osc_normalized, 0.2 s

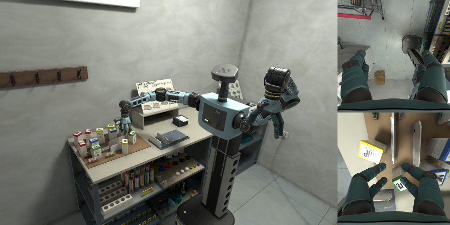R 513 -517 152, 0 0 -100, 0 -100 0, 30, tips 19 -23 131, 19 23 131, -19 23 131, -19 -23 131. L 344 438 581, 0 0 -100, 0 -100 0, 112, tips 19 66 131, 19 -66 131, -19 -66 131, -19 66 131. Base. Camera 1158 789 969, -58 -71 -40, -79 61 6

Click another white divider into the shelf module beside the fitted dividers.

[0.000, 0.000, 0.000, 0.000, 0.000, 0.000, 0.46, 0.000, 0.000, 0.000, 0.000, 0.000, 0.000, 0.000, 0.000, 0.000, 0.000, 0.000, 0.000, -0.003, 0.000, 0.001, 0.000, 0.000, 0.000, -1.00, 0.000, 0.000, 0.000, 0.000, 0.000, 0.000, 0.000, 0.000, 0.000, 0.000, 0.000, 0.000, 0.265, 0.005, -0.001]
